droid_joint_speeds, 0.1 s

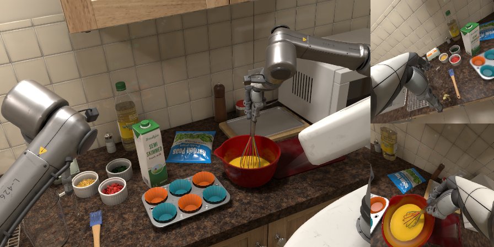R joints 83 71 -53 108 -108 92 -106, 605 -229 219, 1 9 -100, 94 -33 -2, 7, tips 16 38 134, 26 59 135, 6 64 137, -11 44 71. L joints 64 85 -23 128 86 -95 58, 544 342 310, 0 0 -100, -100 0 0, 104, tips 9 10 133, 25 -112 135, 7 -113 135, -11 -113 131. Torso joints 686. Base. Camera -110 371 735, 78 -39 -49, -50 -86 -10

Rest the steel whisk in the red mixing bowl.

[-0.58, 0.52, 0.31, 0.04, 0.40, -0.81, -0.11, 1.00, 0.000, 0.000, 0.000, 0.000, 0.000, 0.000, 0.000, 0.000, 0.000, 0.000, 0.000, 0.000, -0.01, 0.00, 0.00, -0.01, 0.00, 0.01, -0.01, 0.00, 0.000, 0.000, 0.000, 0.000, 0.000, 0.000, 0.000, 0.000, 0.000, 0.000, 0.000, 0.000, 0.000, 0.000, 0.000, 0.00]
